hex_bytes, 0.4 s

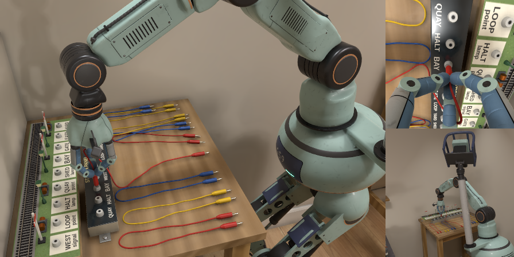R -220 526 625, -7 100 1, -99 -7 14, 1, tips 0 -8 145, 8 4 145, -7 4 145. Base. Camera 612, 0 55 83, 100 0 0

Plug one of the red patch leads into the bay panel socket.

8047F68A1811803800FFF8008197F97E67F37F781B7F17F7800800800
